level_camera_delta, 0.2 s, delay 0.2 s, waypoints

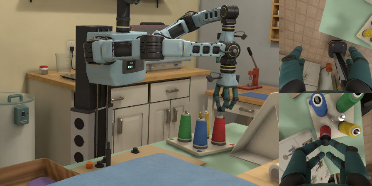R 349 354 1635, 0 100 0, -38 0 92, 14, tips 18 -15 131, 19 16 131, -19 9 130, -19 -10 130. L 418 209 2010, 0 100 0, -49 0 -87, 112, tips 19 66 131, 19 -66 131, -19 -66 131, -19 66 131. Base. Camera 524, 1 19 98, 100 -3 0

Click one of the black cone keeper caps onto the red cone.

R500511498500499500486t500503499i500494499m500500500r500500500 L501500500500500500500 B500501500
